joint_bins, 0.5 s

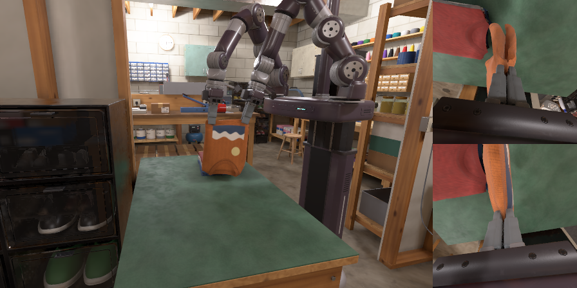R joints -18 44 -7 104 -6 35 38, 489 -64 1056, 8 -3 -100, 27 96 -1, 7. L joints -39 33 -10 138 111 -8 -89, 361 -21 1056, 29 -8 -95, 27 96 0, 6. Torso joints 826. Base. Camera 905 745 1178, -46 -86 -23, -88 47 2

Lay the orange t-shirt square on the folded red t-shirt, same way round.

130 142 113 139 130 118 126 0 125 93 214 81 100 128 159 15 130 128 128 128
